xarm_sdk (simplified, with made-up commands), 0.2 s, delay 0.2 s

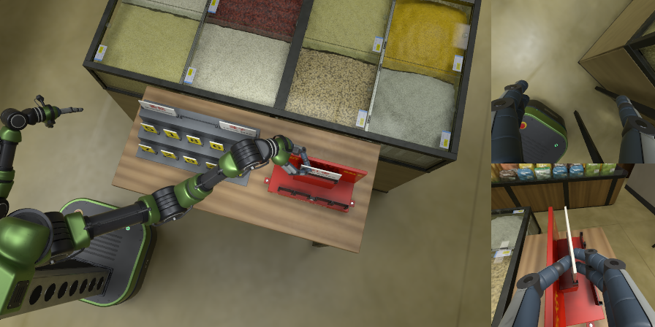R 506 -857 1001, -11 -80 -59, -99 8 6, 0, tips 0 -8 144, 12 7 146, -12 7 146. L 531 159 661, 28 -1 -96, 59 -78 18, 126, tips 0 75 145, 12 -74 147, -12 -74 147. Base. Camera 191 -761 2210, 22 8 -97, 27 -96 -1
right.set_servo_cartesian([505.6, -856.8, 1001.0, 173.8, -53.3, -89.8])
right.set_gripper_position(0)
right.move_thumb(0.0, -7.8, 144.0)
right.move_index(11.5, 6.8, 145.9)
right.move_middle(-11.5, 6.7, 145.8)
left.set_servo_cartesian([530.6, 158.9, 660.9, 169.6, -12.3, 39.4])
left.set_gripper_position(850)
left.move_thumb(0.0, 75.2, 145.4)
left.move_index(11.5, -74.1, 146.5)
left.move_middle(-11.5, -74.1, 146.5)
base.move(0.0, 0.0, 0.0)

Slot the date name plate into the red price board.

right.set_servo_cartesian([503.5, -856.9, 992.4, 173.9, -53.3, -89.9])
right.set_gripper_position(1)
right.move_thumb(0.0, 16.2, 130.0)
right.move_index(11.5, -15.2, 133.9)
right.move_middle(-11.5, -13.8, 134.3)
